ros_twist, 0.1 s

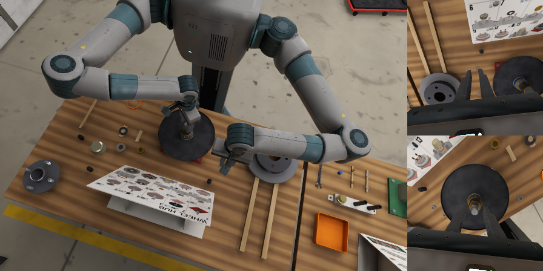R 376 1 160, 1 0 -100, -70 -71 0, 45. L 505 199 202, 0 0 -100, 0 -100 0, 20. Base. Camera 781 140 1044, -39 -6 -92, -29 96 6

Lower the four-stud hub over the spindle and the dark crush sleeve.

right_twist: {linear: {x: 0.076, y: -0.117, z: 0.110}, angular: {x: -0.01, y: 0.02, z: -0.05}}
right_gripper: {position: 0.045}
left_twist: {linear: {x: -0.002, y: 0.003, z: 0.001}, angular: {x: 0.00, y: 0.00, z: 0.00}}
left_gripper: {position: 0.020}
cmd_vel: {linear: {x: 0.000, y: 0.000}, angular: {z: 0.00}}
